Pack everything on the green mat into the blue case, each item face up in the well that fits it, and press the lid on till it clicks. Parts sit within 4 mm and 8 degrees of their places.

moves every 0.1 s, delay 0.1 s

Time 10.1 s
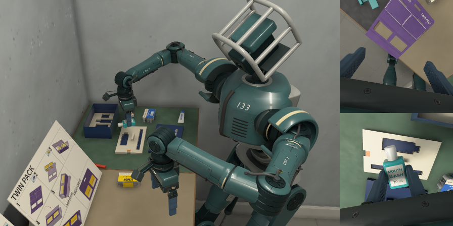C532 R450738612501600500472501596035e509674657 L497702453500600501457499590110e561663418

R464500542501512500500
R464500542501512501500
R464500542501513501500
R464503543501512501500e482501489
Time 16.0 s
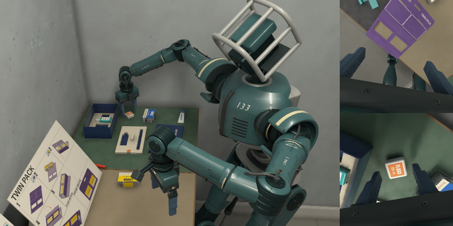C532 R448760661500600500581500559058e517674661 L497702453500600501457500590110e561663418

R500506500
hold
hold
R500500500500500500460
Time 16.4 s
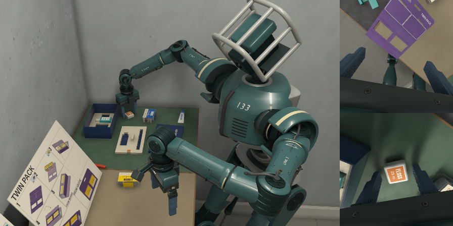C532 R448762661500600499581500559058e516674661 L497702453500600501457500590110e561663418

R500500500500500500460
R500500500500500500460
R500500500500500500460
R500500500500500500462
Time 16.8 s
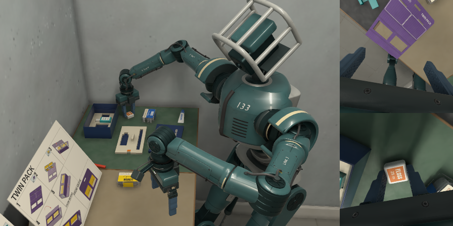C532 R448762661500600499581500559037e516674661 L497702453500600501457500590110e561663418

hold
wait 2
R500490500500499500500
R500480500500496500500
R498475500500488500500
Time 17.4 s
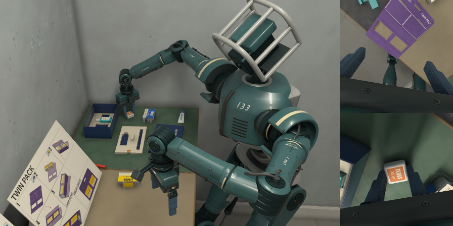C532 R448759662500600499580500560037e518674661 L497702453500600501457500590110e561663418

R496474499500477500500
R493474499500466500500
R490476499500457500500
R486479499500454500500
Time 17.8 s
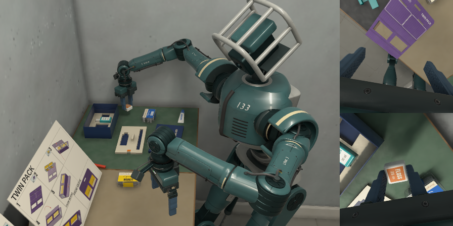C532 R446748661500600499549501587037e518673662 L497702453500600501457500590110e561663418

R482481498500452500500
R479485498500452500500
R476489498500452500500
R474492498500451500500
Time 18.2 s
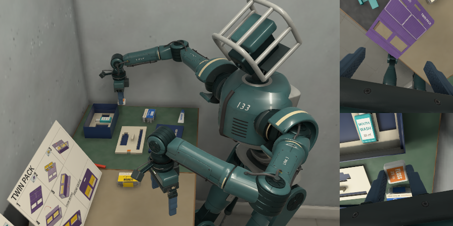C532 R438740661501600499479501598037e511674658 L497702453500600501457500590110e561663418

R474496497500452501500e475502486
R474500497500452501500e474501484
R474503498501452501500e473502481
R476508498501454500500
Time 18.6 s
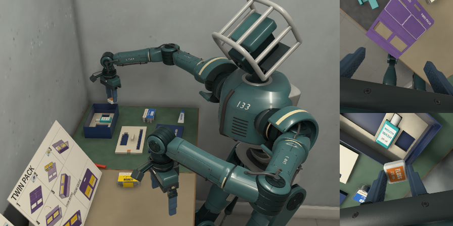C532 R426739660500600499420501559037e499676650 L497702453500600501457499590110e561663418

R480514498500459500500
R486521499500470500500
R492524500500482501500
R496526500500491501500
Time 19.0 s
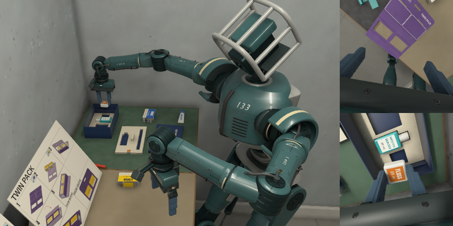C532 R419746659501600499401501511037e490680642 L497702453500600501457500590110e561663418

R499526500
R500521500
R500514500
R500506500
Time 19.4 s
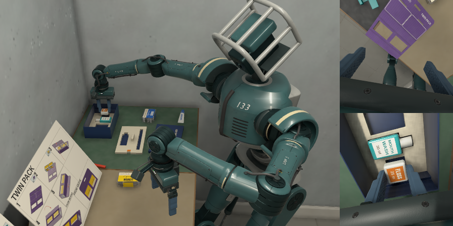C532 R418756659500600499400500506037e489684639 L497702453500600501457500590110e561663418

hold
hold
R500500500
hold
R500501501
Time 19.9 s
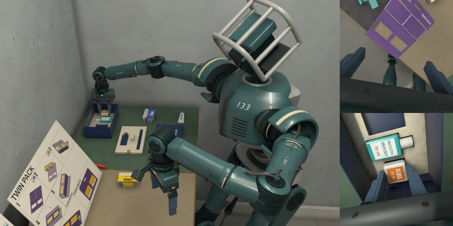C532 R418757659500600499400500506037e488684639 L497702453500600501457500590110e561663418

R500502502501500500500
R500503501
R500504501
R500505500
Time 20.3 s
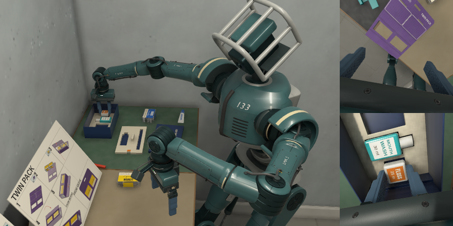C532 R418758659500600500400500506037e488685639 L497702453500600501457500590110e561663418

R500507500
R500506500
R499504500
hold
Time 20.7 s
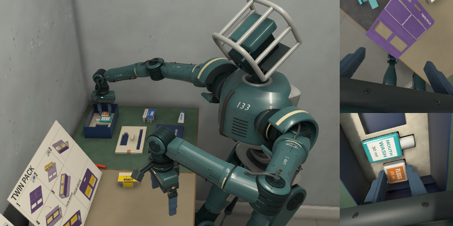C532 R418761660500600500400500506037e487686637 L497702453500600501457500590110e561663418

R500501500
hold
hold
R500500500500500500510
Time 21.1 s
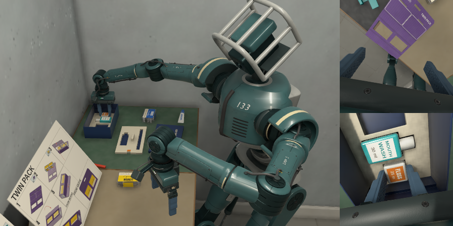C532 R418761660500600500400500506037e487686637 L497702453500600501457500590110e561663418

R500500500500500500507
hold
hold
R500498500
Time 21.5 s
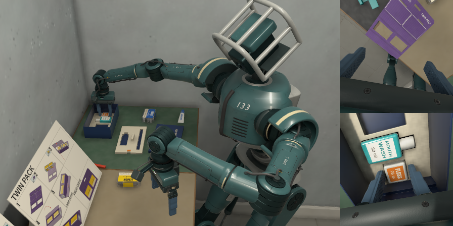C532 R418761660500600500400500506044e487686637 L497702453500600501457500590110e561663418

R500493500
R500486500
R500475500
R500466500
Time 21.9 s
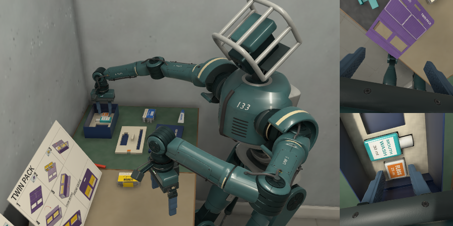C532 R418755659500600500400500506044e489683640 L497702453500600501457500590110e561663418

R501463500
R501467500
R500476500
R500487500
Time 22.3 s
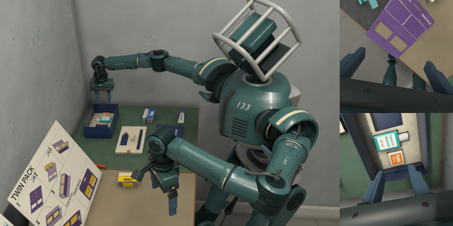C532 R418741660500600500400500506044e491677643 L497702453500600501457500590110e561663418

R500495500
hold
hold
R500500500
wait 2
B500501498
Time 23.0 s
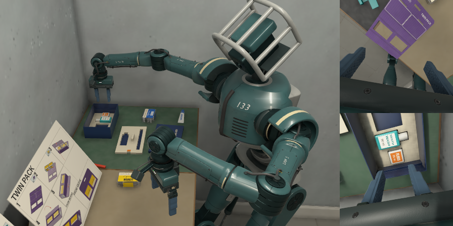C532 R418739660500600500400500506044e491677644 L497702453500600501457500590110e561663418

B501502495
B502503493
B503503492
B504504490
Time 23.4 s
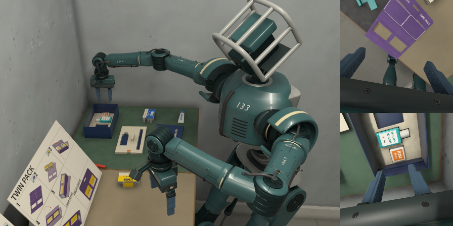C532 R420739661500600500400500508044e493677644 L495702454500600501458500591110e558663417

B505505488
B505505486
B505505485
B505506484
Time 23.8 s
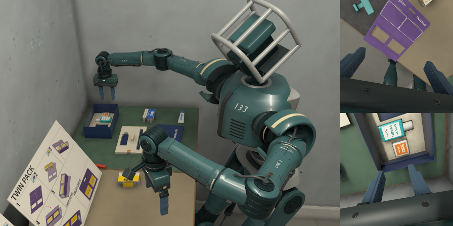C532 R424739665500600500401500512044e496677645 L490702454500600501462500593110e552663415

B506507483
B506507483
B506506483
B506506483
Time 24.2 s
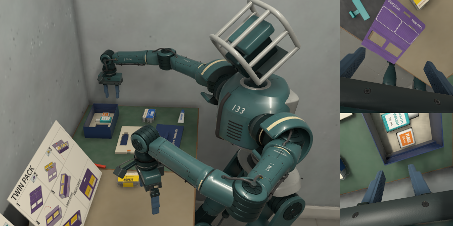C532 R430739669500600500401500517044e501677645 L485702456500600501467500594110e544663413

B506506484
B505506485
B505506486
B504505487
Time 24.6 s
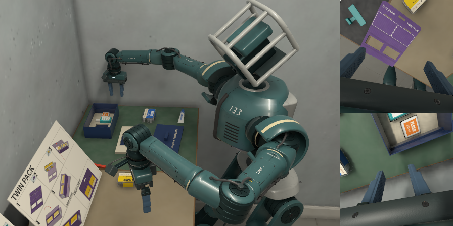C532 R435739673500600500402500522044e504677646 L480702457500600501472500596110e537663412

B504504489
B503503490
B503503492
B502502494
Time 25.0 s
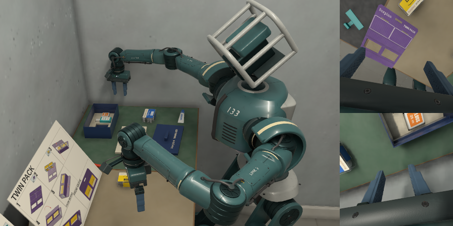C532 R438739676500600500403500525044e507677646 L476702458500600501475500597110e533663411

B501501497
hold
B501501499
B501501497
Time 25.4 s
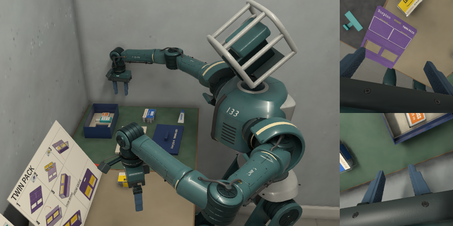C532 R439739676500600500403500525044e507677646 L476702458500600500475500597110e532663411

B501502496
B502502495
B503503493
B503503492
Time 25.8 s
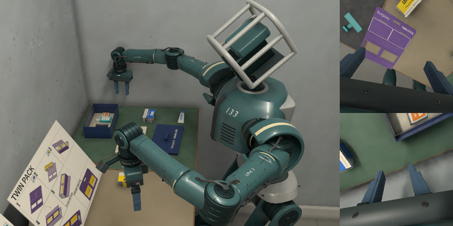C532 R440739677500600500404500527044e509677646 L474702459500600501477500597110e529663411

B502503492
B502503493
B503503493
B503503493
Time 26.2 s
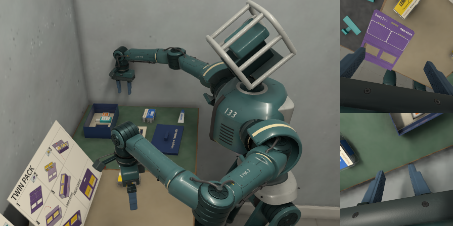C532 R443739679500600500404500529044e511677646 L472702460500600501479500598110e526663410

B502502493
B502502495
B501501497
R500500500500501500500
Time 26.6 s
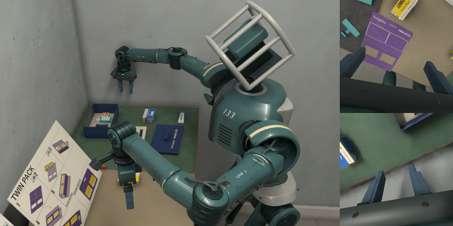C532 R445739680500600500405500530044e512677646 L470702460500600501480499598110e523663410

hold
hold
hold
R500500500
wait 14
R508500493500499500537
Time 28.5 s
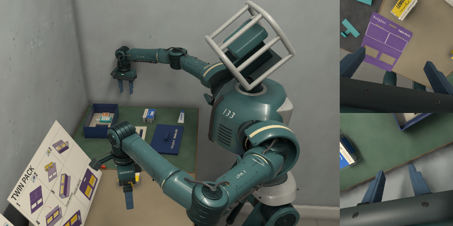C532 R445739680500600500405500531044e512677646 L470702461500600501481500598110e523663410

R517500486500498500500
R528500479500496500500
R534501473500495500500
R539502470499495500500
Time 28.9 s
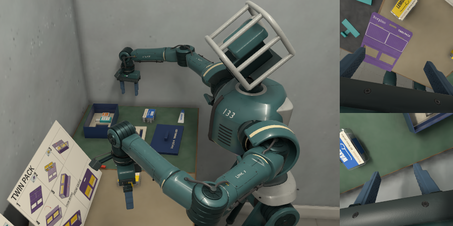C532 R454740673500600501404500527071e529675654 L470702461500600501481499598110e523663410

R540505469499495500500
R537512472499495500500
R530519477499495499500
R520523484499495499500
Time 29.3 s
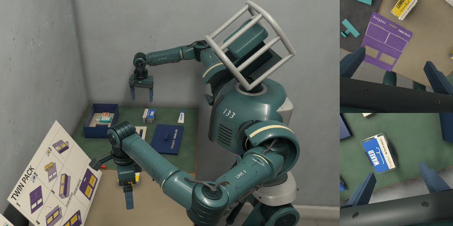C532 R470743660499600501402499520081e545672657 L470702461500600501481499598110e523663410

R511523490499495500500
R506519495499496500500
R502513499499497500500
R500506500
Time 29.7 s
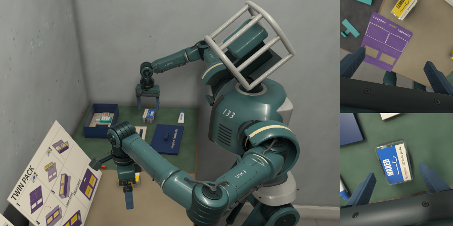C532 R474752657500600500401500513081e545672657 L470702461500600501481500598110e523663410

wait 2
R500500500
hold
R499500500
hold
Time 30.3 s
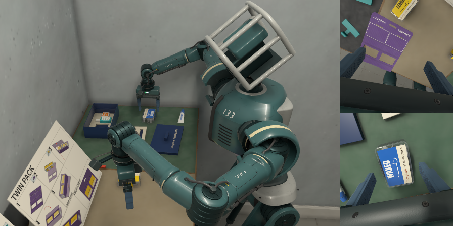C532 R474753657500600499401500513081e545672657 L470702461500600501481500598110e523663410

hold
hold
R500504499
R500509499501499500500
R500514500
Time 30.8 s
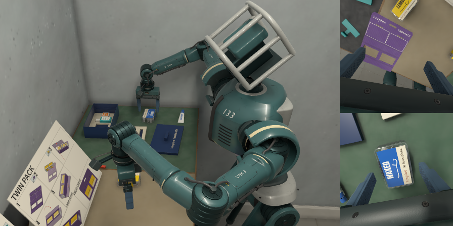C532 R474755656500600500401500512081e544672657 L470702461500600501481500598110e523663410

R501517500
R501514500
R500510500
hold
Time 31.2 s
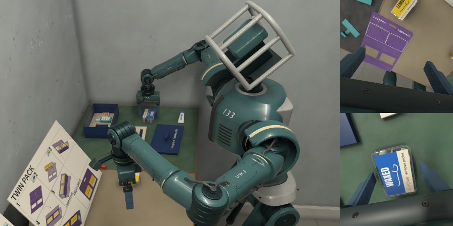C532 R474761656500600500401500512081e542673657 L470702461500600501481500598110e523663410

hold
hold
R500500500500500500460
R500500500500500500460
R500500500500500500460
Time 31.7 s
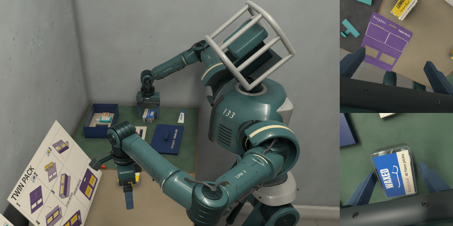C532 R474761656500600500401500512072e542673657 L470702461500600501481500598110e523663410

R500500500500500500460
R500500500500500500460
R500500500500500500490
R500500500500500500490
R500500500500500500490
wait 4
R500489500500501500500
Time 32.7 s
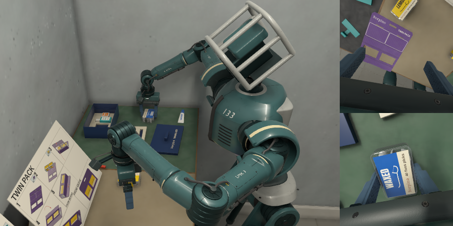C532 R474761656500600500401500512060e542673657 L470702461500600501481500598110e523663410

R499478500500503500500
R496471498500510500500
R491469496500519500500
R485470493500531500500
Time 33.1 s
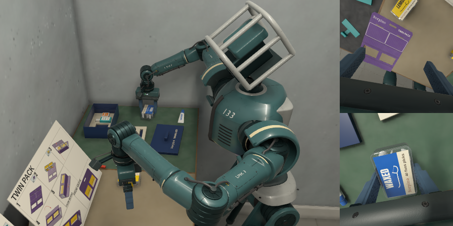C532 R473751656500600500403500523060e544672657 L470702461500600501481500598110e523663410

R480474490500540500500
R475479489500545500500
R471484487500547500500
R469489486500549500500
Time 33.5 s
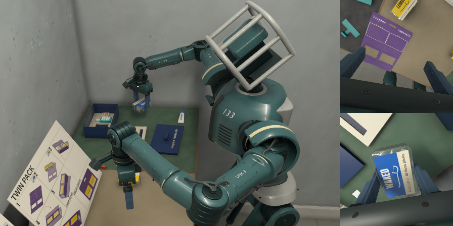C532 R464741652500600500433500574060e536673656 L470702461500600501480500598110e523663410

R469493485500550500500
R468496485500550500500e469503490
R467497485500550501500e468501488 Le501498500
R468498486501549501500
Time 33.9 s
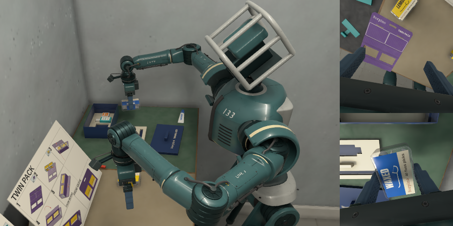C532 R450738645501600499502501600060e522675652 L470702461500600501481500598110e523662410

R468499486501549500500
R468500485500549500500
R468500485500549501500
R468501485500549501500
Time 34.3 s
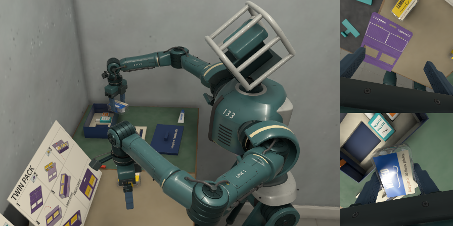C532 R435738639501600500569500572060e508677644 L470702461500600501480500598110e523662410

R468502485500548500500
R469506486501542500500
R471512487501535501500
R478521490500525501500
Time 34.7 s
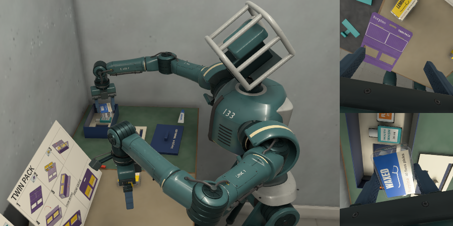C532 R422740633501600500599499514060e495679632 L470702461500600500481500598110e523662410

R486528493500515500500
R493530497
R498527500
R500520501500500501500
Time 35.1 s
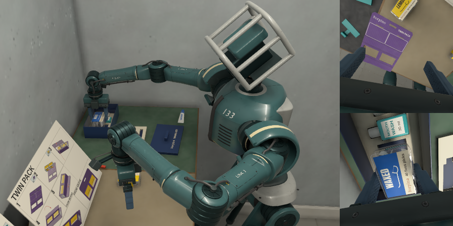C532 R416752630501600500600499494060e490685624 L470702461500600501481500598110e523662410

R500512500
R500506499
hold
R500500500
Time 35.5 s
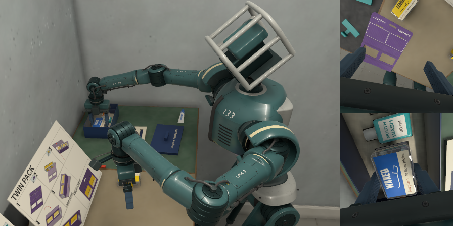C532 R416756630500600500600500494060e490686624 L470702461500600501481499598110e523662410

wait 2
R500500499
R500501499
R500503499500500499500
R500505500
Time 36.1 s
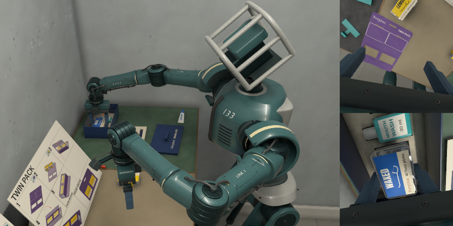C532 R416757630500600500600500494060e489687623 L470702461500600501481500598110e523662410

R500507500
R501507500
R500506500
R500504500
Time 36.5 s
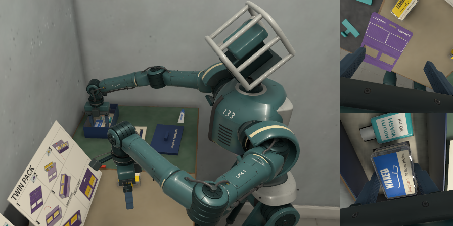C532 R417760630501600499600499494060e489688622 L470702461500600501481500598110e523662410

R500502500
hold
hold
hold
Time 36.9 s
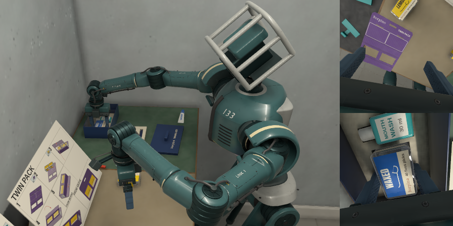C532 R416761630501600499600499494060e489688622 L470702461500600501481500598110e523662410

R500500500500500500510
R500500500500500500507
hold
hold
R500495500
